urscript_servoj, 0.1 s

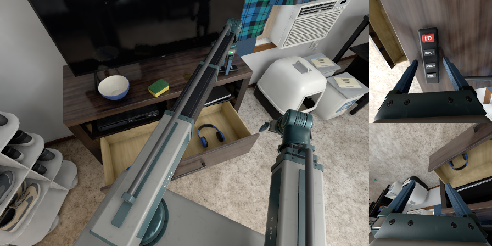R joints -4 6 2 0 -65 0, 560 -136 855, 43 2 -90, -7 100 0, 80. L joints 1 233 233 0 -90 -55, 916 180 832, -1 0 -100, 81 58 0, 68. Torso joints 582. Camera 28 30 1522, 52 24 -82, 41 -91 0
servoj([-0.0688, 0.006, 0.002, -0.0060, -1.1286, 0.0033]) # right
rq_move(0) # right
servoj([0.0116, 0.233, 0.233, 0.0002, -1.5751, -0.9628]) # left
rq_move(38) # left
set_torso([0.582])

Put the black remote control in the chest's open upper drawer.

servoj([0.0112, 0.233, 0.233, 0.0003, -1.5761, -0.9624]) # left
rq_move(166) # left
